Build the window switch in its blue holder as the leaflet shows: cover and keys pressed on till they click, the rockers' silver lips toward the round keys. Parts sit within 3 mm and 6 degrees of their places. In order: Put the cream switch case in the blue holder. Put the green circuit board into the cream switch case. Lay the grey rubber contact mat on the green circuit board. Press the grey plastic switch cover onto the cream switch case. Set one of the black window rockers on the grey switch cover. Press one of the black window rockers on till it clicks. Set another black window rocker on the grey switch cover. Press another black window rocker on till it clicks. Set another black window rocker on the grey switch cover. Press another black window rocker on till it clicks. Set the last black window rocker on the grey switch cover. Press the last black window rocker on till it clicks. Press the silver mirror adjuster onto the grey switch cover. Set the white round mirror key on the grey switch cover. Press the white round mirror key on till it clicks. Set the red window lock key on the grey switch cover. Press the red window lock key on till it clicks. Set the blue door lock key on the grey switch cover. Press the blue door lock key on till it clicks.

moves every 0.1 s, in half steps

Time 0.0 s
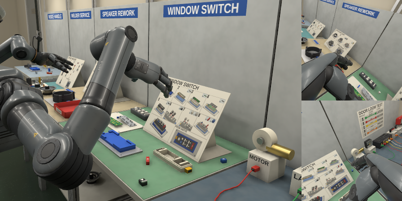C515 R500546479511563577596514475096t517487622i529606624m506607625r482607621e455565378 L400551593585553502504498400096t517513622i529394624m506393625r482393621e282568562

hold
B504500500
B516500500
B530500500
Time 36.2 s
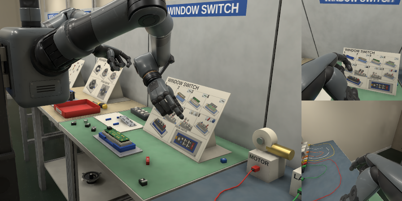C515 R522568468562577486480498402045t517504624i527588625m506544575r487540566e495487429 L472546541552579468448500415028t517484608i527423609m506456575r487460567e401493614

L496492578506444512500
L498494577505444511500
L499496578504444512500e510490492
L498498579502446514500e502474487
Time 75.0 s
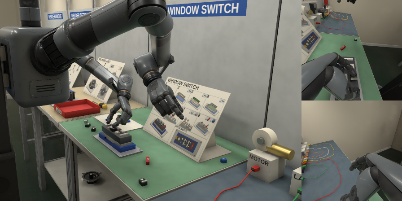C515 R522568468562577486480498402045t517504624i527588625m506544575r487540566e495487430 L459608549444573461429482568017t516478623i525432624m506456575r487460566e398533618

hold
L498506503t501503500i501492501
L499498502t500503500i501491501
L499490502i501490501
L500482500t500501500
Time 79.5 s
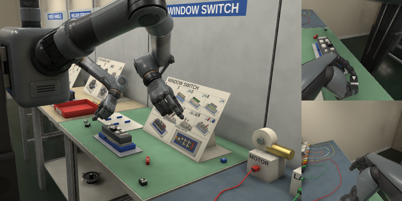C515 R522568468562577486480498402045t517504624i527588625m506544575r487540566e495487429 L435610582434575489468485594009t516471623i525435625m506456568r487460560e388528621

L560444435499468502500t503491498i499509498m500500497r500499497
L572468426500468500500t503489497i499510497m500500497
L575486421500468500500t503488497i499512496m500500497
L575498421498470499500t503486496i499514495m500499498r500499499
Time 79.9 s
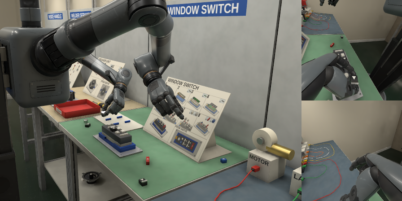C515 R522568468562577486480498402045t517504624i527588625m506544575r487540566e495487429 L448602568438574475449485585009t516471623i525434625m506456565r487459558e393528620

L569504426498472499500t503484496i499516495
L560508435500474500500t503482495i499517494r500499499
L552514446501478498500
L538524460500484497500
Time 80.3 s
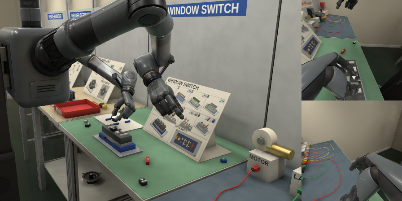C515 R522568468562577486480498402045t517504624i527588625m506544575r487540566e495487429 L464603551444574462432485572009t516470623i525435625m506455564r486458557e401532617

L523524477
L509514491t504486496i499515495
L501504498t504488497i499513496
L498500499501498498500t503493498i499508498r500499500
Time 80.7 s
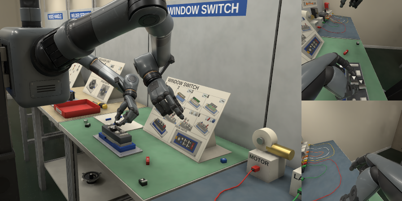C515 R522568468562577486480498402045t517504624i527588625m506544575r487540566e495487429 L467606548446574460430486570009t516471623i525435625m506455564r486458556e404534616

hold
L500500500500500500500
L499504502i499508498
L497510505498496499500
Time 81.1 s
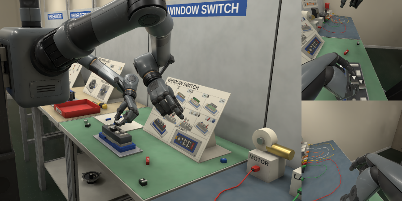C515 R522568468562577486480498402045t517504624i527588625m506544575r487540566e495487429 L467606548446574460429486569010t517472623i525435625m506455564r486457556e403534616

L497512505
L498512503498498499500
L500512500
L501514498
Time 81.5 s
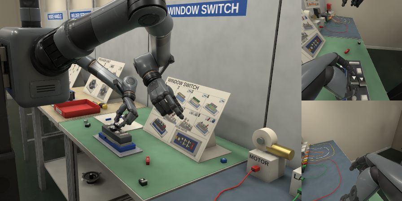C515 R522568468562577486480498402045t517504624i527588625m506544575r487540566e495487429 L466609548448574458427487568010t517471623i525434625m506455564r486457556e402536616

L500510500
hold
hold
L500500500t502494499i500506498
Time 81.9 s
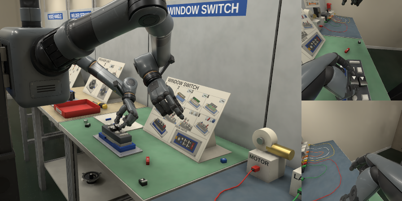C515 R522568468562577486480498402045t517504624i527588625m506544575r487540566e495487429 L466610548448574458427487568010t517471623i525434625m506455564r486457556e402537616

Lt501498500i500502500
Lt500501500i500499500
Lt500501500i500499500
Lt500502500i500498500
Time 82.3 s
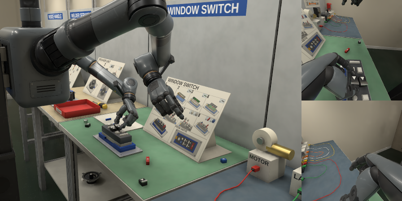C515 R522568468562577486480498402045t517504624i527588625m506544575r487540566e495487429 L467610548448574458427487568012t517473624i525433625m506455564r486457556e402537616

Lt500502500i500498500
Lt500503500i500497500
Lt500504500m500501503r500501502
Lm500501507r500501505
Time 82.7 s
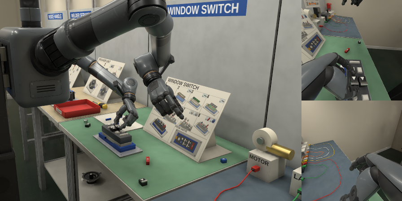C515 R522568468562577486480498402045t517504624i527588625m506544575r487540566e495487429 L467610548448574458427487568017t517476624i526430625m506455564r486457557e402537616

Lm500502507r500501505
Lm500500507r500501505
L500498500m500500505r500501505
L500492500r500501504
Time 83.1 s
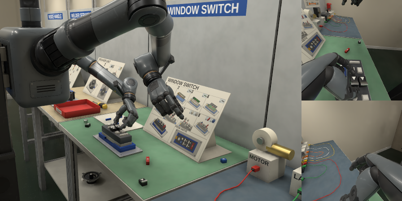C515 R522568468562577486480498402045t517504624i527588625m506544575r487540566e495487429 L467610548448574458427487568018t517478624i526430625m506457573r487459563e402537616

L498480499r500501503
L496470502r500501502
L490480518505500503500
L485494531510500507500
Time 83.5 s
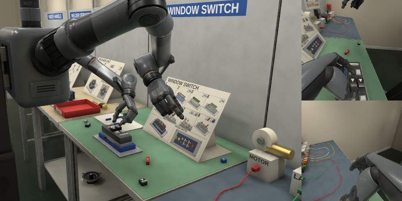C515 R522568468562577486480498402045t517504624i527588625m506544575r487540566e495487429 L466606550447574459428485567018t517478624i526430625m506457574r487460567e401533617

L488508524
L496516509503500502500m500500501
L500516500
L500514500
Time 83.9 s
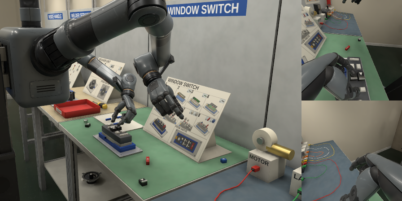C515 R522568468562577486480498402045t517504624i527588625m506544575r487540566e495487429 L464607553445574461428482567017t517478624i526431625m506457575r487460567e401533617

hold
Li500497501
Li500496501
hold
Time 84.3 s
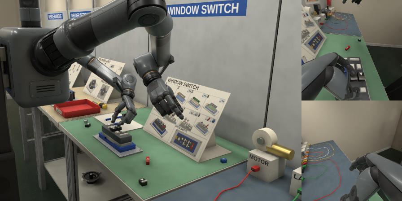C515 R522568468562577486480498402045t517504624i527588625m506544575r487540566e495487429 L464608553445574461428482567017t517478624i525432624m506457575r487460567e401533617

Lt500501500i500495501
L499502502i500494501
L499494502
L499486502i500494501
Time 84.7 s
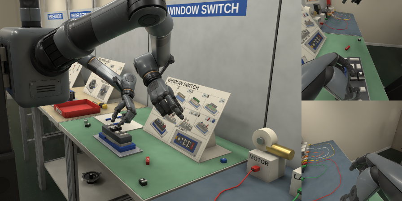C515 R522568468562577486480498402045t517504624i527588625m506544575r487540566e495487429 L464607553445574462428482567020t517479624i526427625m506457575r487460567e400532617

L499478502i500498500
L490464510500498500500i500502500
L478454524500494500500
L459460552500484500500i500503500
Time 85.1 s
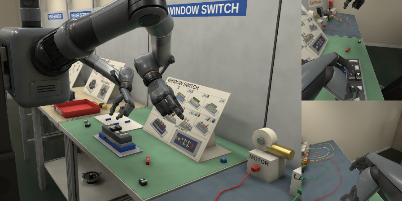C515 R522568468562577486480498402045t517504624i527588625m506544575r487540566e495487429 L461599557447575460426482564020t517479624i526428625m506457575r487460567e396528620

L442472576497476500500
L428484591497472500500
L425492596498470499500
L425500596498470499500
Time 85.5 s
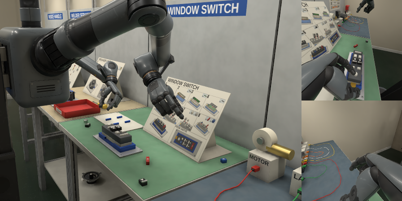C515 R522568469562577486480498402045t517504624i527588625m506544575r487540566e495487429 L446596577458575449413483546019t517479624i526429625m506457575r487460567e371520623

L425504596499472502500
L428512596499472502500
L429524594497470500500
L432542589498470499500
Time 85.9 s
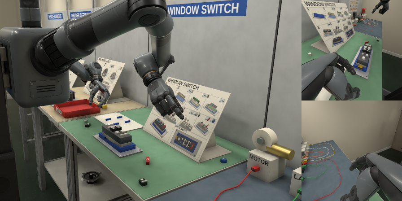C515 R522568468562577486480498402045t517504624i527588625m506544575r487540566e495487429 L432598595468574441406482528019t517479624i526429625m506457575r487460567e353514619

L439556580500472500500
L454568563500474500500
L468572546500478500500e497518500
L479566529500484500500e507524505
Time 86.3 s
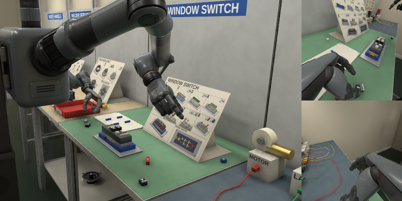C515 R522568468562577486480498402045t517504624i527588625m506544575r487540566e495487429 L421614611482574436402482508019t517479624i526429625m506457575r487460567e348516618

L489554519500490500500e511524505
L494532508502494501500
L499510502
hold
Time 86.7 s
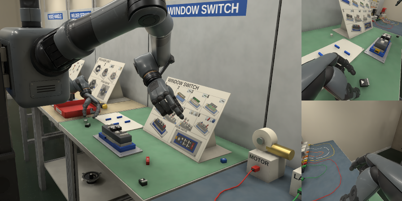C515 R522568468562577486480498402045t517504624i527588625m506544575r487540566e495487429 L420620612484574435402482504019t517479624i526429625m506457575r487460567e350520618

hold
L499506480t501498500i500504499
L499516460500498497500t500494499i499508498m500500498r500500499
L498522454t500498500i500503500m500499500r500499500
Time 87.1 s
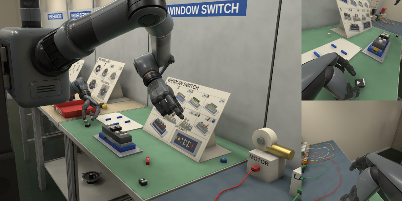C515 R522568468562577486480498402045t517504624i527588625m506544575r487540566e495487429 L420622608484574435402483504016t517477623i525433624m506457575r487460567e349520618

L498526462i500498500r500500501
L497528476i500496501m500500501r500500501
L500524490
L500514497
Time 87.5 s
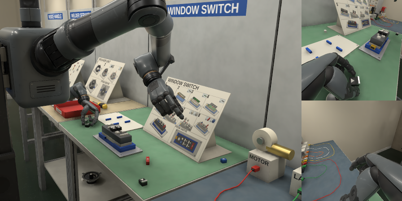C515 R522568468562577486480498402045t517504624i527588625m506544575r487540566e495487429 L419628602485574435402483504016t517476624i526431625m506456575r487460567e349523618

hold
L501500498
hold
Lt500497500i500503500
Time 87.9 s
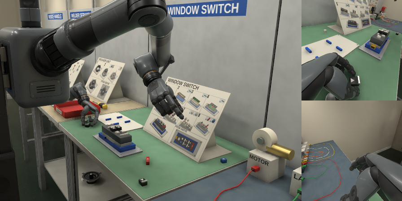C515 R522568468562577486480498402045t517504624i527588625m506544575r487540566e495487429 L419628602485575435402483503016t517476624i526431625m506456575r487460567e349523618

Lt500494500i499505500
Li499506500
Lt500495500i499506500
Lt500496500i499506500
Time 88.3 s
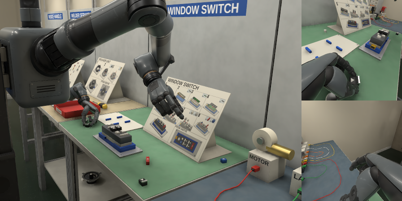C515 R522568468562577486480498402045t517504624i527588625m506544575r487540566e495487429 L419628602485575435402483504008t517471624i525436625m506456575r487460567e349523618

Lt501498499i500504499
Lt501491497i499509496m500500498r500500498
Lt502484495i499515494m500500497r500500497
L500496500t502482494i499517493
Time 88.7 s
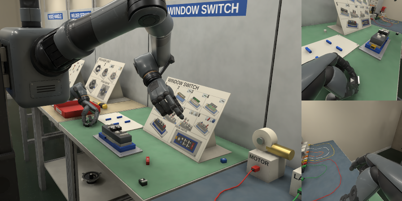C515 R522568468562577486480498402045t517504624i527588625m506544575r487540566e495487429 L419628602485575435402483504006t516470623i525439624m506456573r487460565e349523618

L498476499500504500500m500500497r500500497
L500454497500508500500m500500497r500500497
L503444495500520500500m500500497r500500497
L508444489500534500500t505484495m500500497r500500497
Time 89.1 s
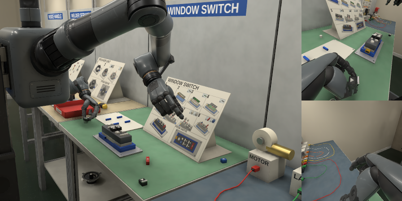C515 R522568468562577486480498402045t517504624i527588625m506544575r487540566e495487429 L420618601478575437402484515005t515469623i525439624m506456569r487460562e348519618

L514442480500546500500
L522440469500552500500m500500497r500500497
L532448459502556501500
L537458448502556501500m500500497r500499498
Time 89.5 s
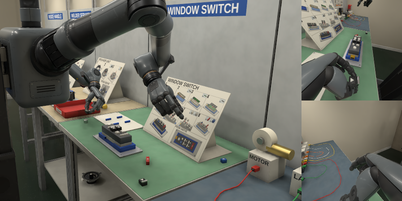C515 R522568468562577486480498402045t517504624i527588625m506544575r487540566e495487429 L425606594456575451415484550005t515469623i525439624m506456566r487460558e355517620

L541468441502556501500
L544476438500556500500
L545486436500554500500m500499498r500499499
L546492435500554500500
